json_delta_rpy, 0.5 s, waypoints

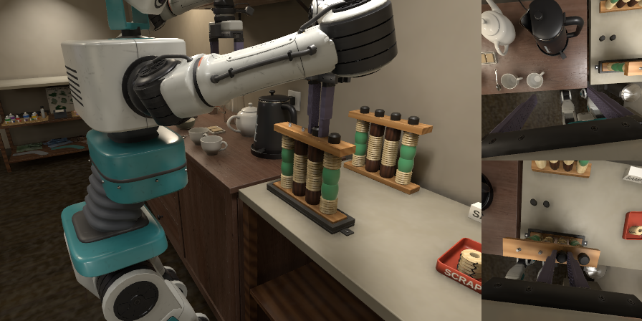R 412 -255 223, 0 0 -100, -9 -100 0, 26. L 400 141 314, 0 0 -100, 0 -100 0, 128. Base. Camera -153 -771 443, 51 78 -37, 83 -56 -2

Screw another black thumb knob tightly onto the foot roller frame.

{"right": {"position": {"x": -0.8, "y": -0.3, "z": -0.1}, "rotation": {"roll": -0.5, "pitch": 0.3, "yaw": -66.4}, "grip": 0.00}, "left": {"position": {"x": -0.4, "y": 0.0, "z": 0.1}}, "base": {"forward": -0.2, "left": 0.0, "turn_left": 0.0}}
